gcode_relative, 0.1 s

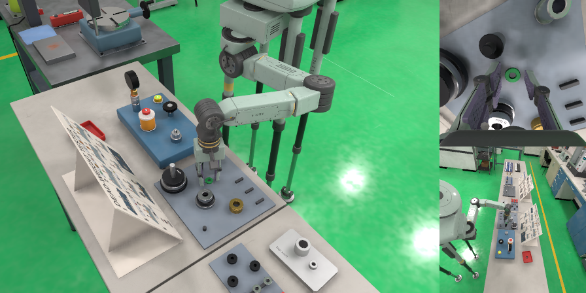R 616 213 22, 0 0 -100, -80 60 0, 36. Base. Camera 1191 740 908, -55 -46 -70, -66 75 2

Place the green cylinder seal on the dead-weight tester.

G91 G1 X-0.2 Y-0.4 Z-0.7
